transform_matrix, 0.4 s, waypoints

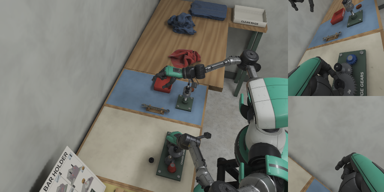R 564 -242 231, 61 10 -79, 78 13 61, 39, tips 15 9 124, 16 84 126, 6 43 74, -10 40 66, -22 40 60. L 403 29 75, 1 0 -100, -59 81 0, 11, tips 15 -28 124, 15 -63 125, 6 -45 63, -10 -43 56, -22 -41 51. Base. Camera 404 799 1142, 16 -70 -70, -96 -26 4
right matrix: -0.162 0.780 0.605 0.564 0.987 0.130 0.096 -0.242 -0.003 0.613 -0.790 0.231; gripper: 0.039; thumb: 0.015 0.009 0.124; index: 0.016 0.084 0.126; middle: 0.006 0.043 0.074; ring: -0.010 0.040 0.066; little: -0.022 0.040 0.060
left matrix: -0.807 -0.591 0.012 0.403 -0.591 0.807 0.003 0.029 -0.011 -0.005 -1.000 0.075; gripper: 0.011; thumb: 0.015 -0.028 0.124; index: 0.015 -0.063 0.125; middle: 0.006 -0.045 0.063; ring: -0.010 -0.043 0.056; little: -0.022 -0.041 0.051
base: 0.000 0.000 0.000

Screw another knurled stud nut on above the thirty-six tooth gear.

right matrix: -0.161 0.780 0.605 0.564 0.987 0.130 0.096 -0.242 -0.004 0.613 -0.790 0.231; gripper: 0.040; middle: 0.006 0.044 0.073; little: -0.021 0.040 0.060
left matrix: -1.000 -0.010 0.006 0.403 -0.011 1.000 -0.012 0.027 -0.006 -0.012 -1.000 0.074; gripper: 0.000; thumb: 0.016 -0.044 0.119; index: 0.018 -0.048 0.120; little: -0.021 -0.041 0.051
